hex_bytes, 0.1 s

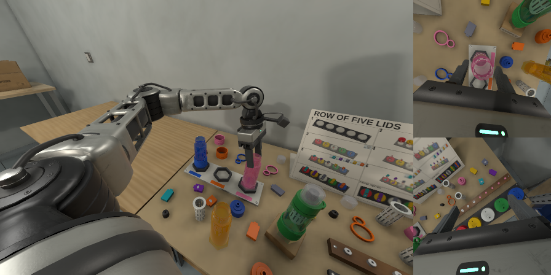R 551 169 -40, 41 87 29, 59 0 -81, 110. L 165 321 355, 20 97 -16, -63 0 -78, 58. Base. Head 44 33. Camera 1278, 0 55 83, 100 0 0

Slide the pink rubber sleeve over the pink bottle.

8008008008008008000008307F572A800800800781800800800800800
